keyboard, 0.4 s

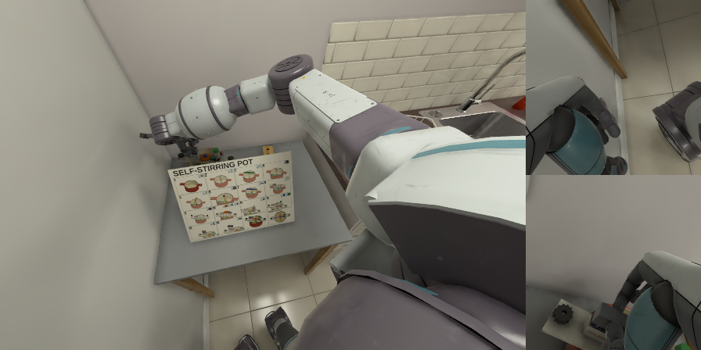R -335 599 637, 0 100 7, 15 -7 99, 6, tips 24 38 133, 27 74 135, 9 55 79. L -201 974 -177, 27 89 -36, 53 -45 -72, 30, tips 21 -33 153, 30 -83 154, 6 -83 155. Base. Head -36 51. Camera 1534, 0 78 63, 100 0 0

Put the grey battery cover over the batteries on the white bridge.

R> f9 x6
